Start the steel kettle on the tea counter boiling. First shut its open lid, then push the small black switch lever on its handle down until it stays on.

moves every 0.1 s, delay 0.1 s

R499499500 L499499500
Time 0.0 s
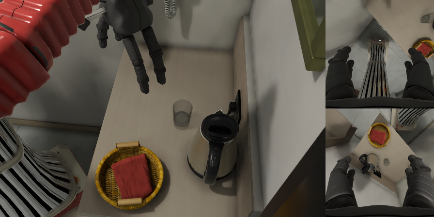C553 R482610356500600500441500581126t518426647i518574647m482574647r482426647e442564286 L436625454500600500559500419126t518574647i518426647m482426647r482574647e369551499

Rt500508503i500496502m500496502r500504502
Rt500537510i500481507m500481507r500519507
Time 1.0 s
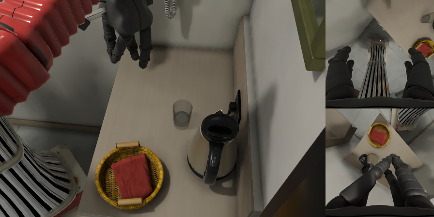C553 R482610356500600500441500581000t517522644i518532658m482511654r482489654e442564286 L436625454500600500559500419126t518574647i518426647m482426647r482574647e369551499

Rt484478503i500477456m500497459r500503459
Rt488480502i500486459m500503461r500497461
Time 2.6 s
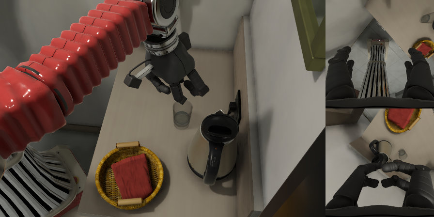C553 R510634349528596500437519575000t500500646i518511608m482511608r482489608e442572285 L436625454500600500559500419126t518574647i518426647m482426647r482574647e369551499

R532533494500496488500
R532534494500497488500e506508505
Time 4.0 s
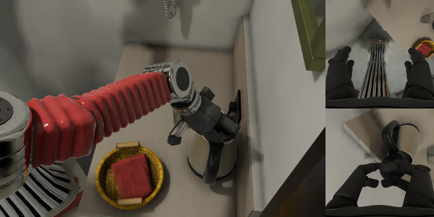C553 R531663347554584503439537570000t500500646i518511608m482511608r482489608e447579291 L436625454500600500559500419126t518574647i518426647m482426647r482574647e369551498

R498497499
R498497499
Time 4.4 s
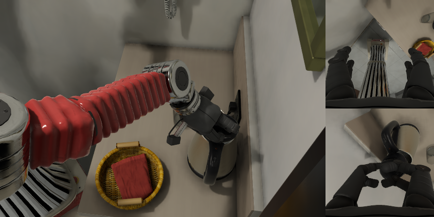C553 R531663347554584503439537570000t500500646i518511608m482511608r482489608e447579291 L436625454500600500559500419126t518574647i518426647m482426647r482574647e369551498

hold
R501499507
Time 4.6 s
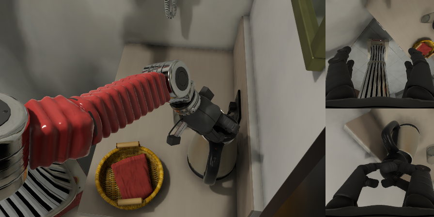C553 R531663347554584503439537570000t500500646i518511608m482511608r482489608e447579291 L436625454500600500559500419126t518574647i518426647m482426647r482574647e369551498

R502500515
R503500520
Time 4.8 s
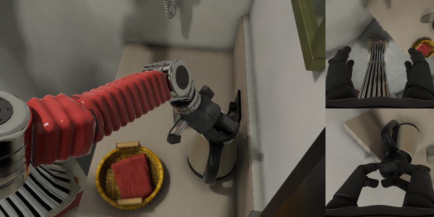C553 R531663350554584503439537570000t500500646i518511608m482511608r482489608e449579293 L436625454500600500559500419126t518574647i518426647m482426647r482574647e369551498

R504500522
R504502524
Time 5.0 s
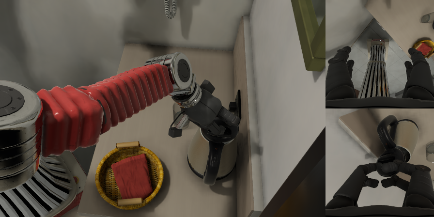C553 R532663353554584503439537570000t500500646i518511608m482511608r482489608e450579295 L436625454500600500559500419126t518574647i518426647m482426647r482574647e369551498

R505505526
R505510528
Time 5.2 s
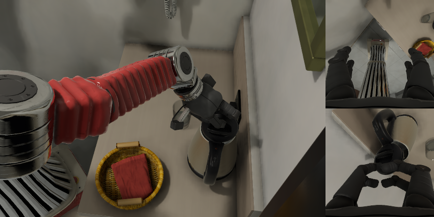C553 R533664360554584503439537570000t500500647i518511608m482511608r482489608e454579301 L436625454500600500559500419126t518574647i518426647m482426647r482574647e369551498

R505514526
R504518523e513505528
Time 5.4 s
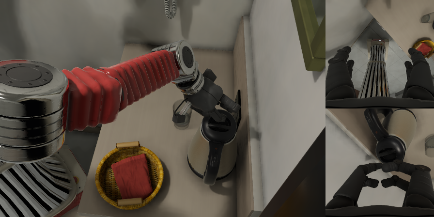C553 R535668366554584503439537570000t500500647i518511608m482511608r482489608e457580307 L436625454500600500559500419126t518574647i518426647m482426647r482574647e369551498

R503521519
R502520514
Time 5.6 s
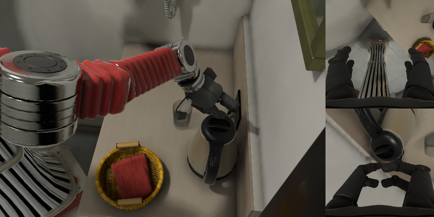C553 R535671369554584503439537570000t500500647i518511608m482511608r482489608e458581309 L436625454500600500559500419126t518574647i518426647m482426647r482574647e369551498

R501518509
R500513505
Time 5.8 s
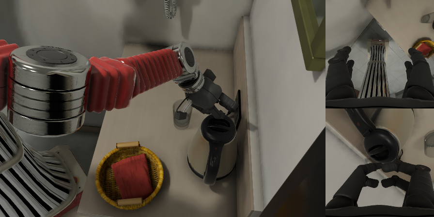C553 R536676372554584503439537570000t500500647i518511608m482511608r482489608e460584315 L436625454500600500559500419126t518574647i518426647m482426647r482574647e369551498

R499509502
R499506501
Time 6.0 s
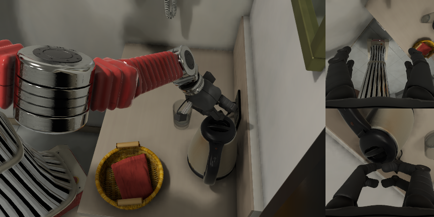C553 R536679373554584503439537570000t500500647i518511608m482511608r482489608e461585317 L436625454500600500559500419126t518574647i518426647m482426647r482574647e369551498

R499505500
hold
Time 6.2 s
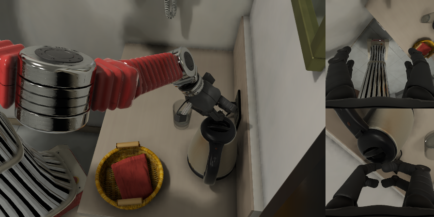C553 R536679373555584503439537570000t500499647i518511608m482511608r482489608e461585317 L436625454500600500559500419126t518574647i518426647m482426647r482574647e369551498

R499503498
Rt501502500
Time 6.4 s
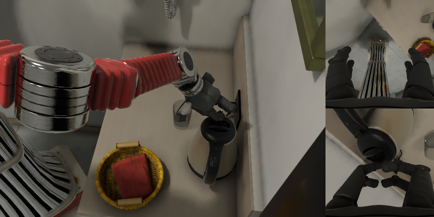C553 R536679373555584503439537570000t500499647i518511608m482511608r482489608e461585317 L436625454500600500559500419126t518574647i518426647m482426647r482574647e369551498

hold
R499501497
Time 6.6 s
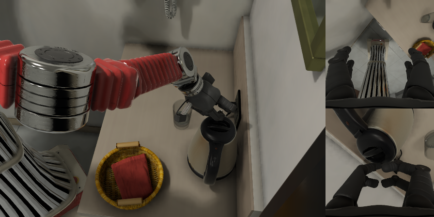C553 R536679373555584504439537570000t500499647i518511608m482511608r482489608e461585317 L436625454500600500559500419126t518574647i518426647m482426647r482574647e369551498

R498491492
R496480484
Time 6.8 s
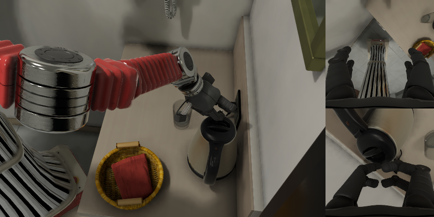C553 R536679372554584503439537570000t500500647i518511608m482511608r482489608e460585316 L436625454500600500559500419126t518574647i518426647m482426647r482574647e369551498

R493474470
R490477458
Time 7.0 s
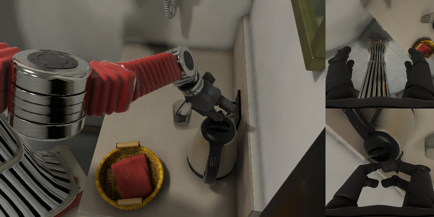C553 R535674367554584503439537570000t501501647i518511608m482511608r482489608e458583310 L436625454500600500559500419126t518574647i518426647m482426647r482574647e369551498

R488486449t500499500e479492457
R488496449e477494460
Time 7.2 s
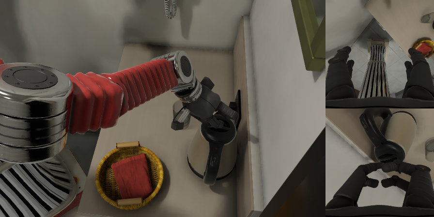C553 R533671360554584503439537570000t501501647i518511608m482511608r482489608e456582305 L436625454500600500559500419126t518574647i518426647m482426647r482574647e369551498

R488509451
R489519456
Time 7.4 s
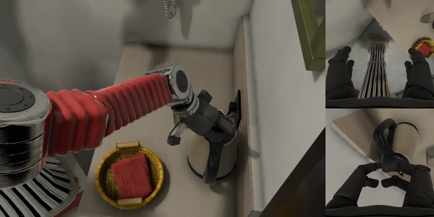C553 R530672347554584503439537570000t501500647i518511608m482511608r482489608e449581293 L436625454500600500559500419126t518574647i518426647m482426647r482574647e369551498

R493522472
R497521487
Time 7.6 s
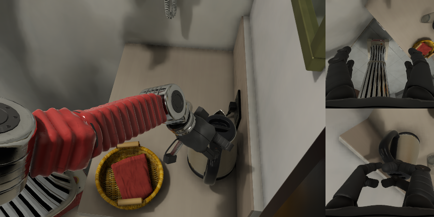C553 R528676341554584503439537570000t501500647i518511608m482511608r482489608e447582291 L436625454500600500559500419126t518574647i518426647m482426647r482574647e369551498

R499516499
R499511500
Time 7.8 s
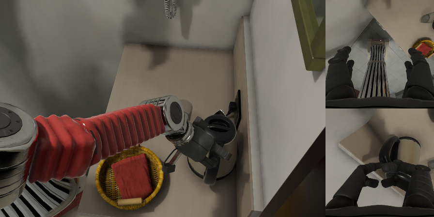C553 R528681339554584503439537570000t501500647i518511608m482511608r482489608e447583291 L436625454500600500559500419126t518574647i518426647m482426647r482574647e369551498

R499507500
R499506500
